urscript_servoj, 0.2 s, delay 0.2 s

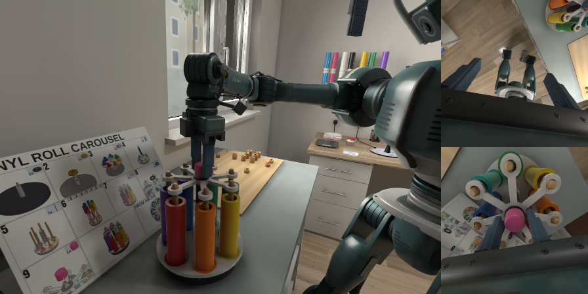R joints 91 19 -79 63 -94 100 30, 579 -125 232, 0 0 -100, -23 97 0, 42. L joints 153 21 -121 80 -34 100 -133, 401 114 503, 0 0 -100, 0 -100 0, 110. Torso joints 428. Base. Camera 699 343 426, -31 -91 -29, -95 32 4
servoj([1.5802, 0.3363, -1.3832, 1.0918, -1.6481, 1.7426, 0.5188]) # right
rq_move(158) # right
servoj([2.6690, 0.3594, -2.1204, 1.3944, -0.5951, 1.7463, -2.3139]) # left
rq_move(0) # left
set_torso([0.428])
set_base([0.000, 0.000, 0.0000])

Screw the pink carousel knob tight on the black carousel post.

servoj([1.5884, 0.3410, -1.3989, 1.0967, -1.6342, 1.7311, -0.3909]) # right
